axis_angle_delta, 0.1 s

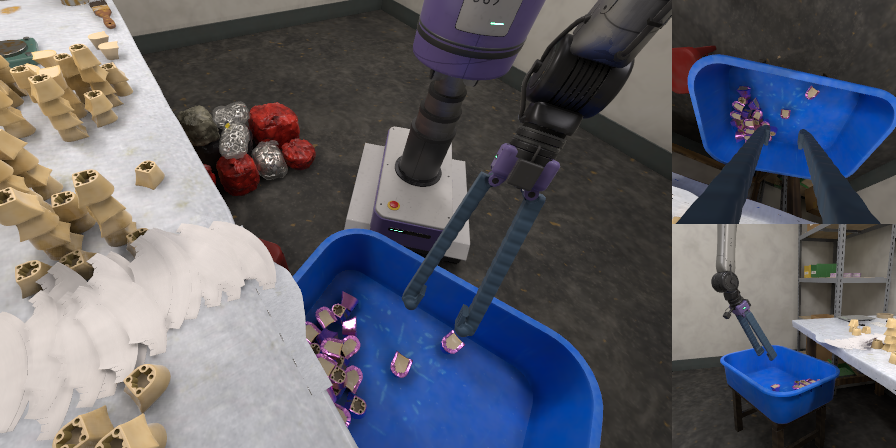R 753 -11 568, 48 -14 -87, 28 96 0, 74. Camera 1012 -188 1112, -59 -8 -80, -21 98 6

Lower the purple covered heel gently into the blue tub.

done
